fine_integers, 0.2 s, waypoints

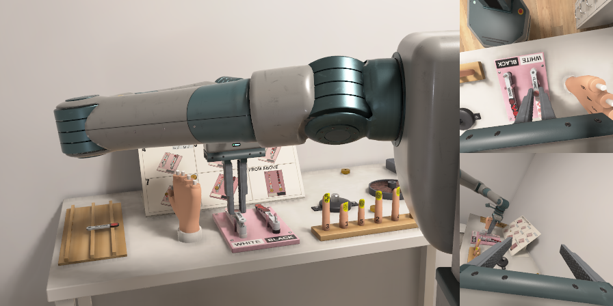R 546 -80 342, 35 94 -7, 87 -29 40, 128. L 408 429 61, -1 0 -100, -32 95 0, 15. Camera -738 311 498, 96 11 -26, 10 -99 -4
54567,-7962,34237,-13589,-14343,-16902,12800,40777,42916,6126,5024,-30951,24,1505

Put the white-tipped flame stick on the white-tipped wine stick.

54565,-7940,34237,-13575,-14336,-16923,12800,40729,42957,5109,5026,-30954,18,4
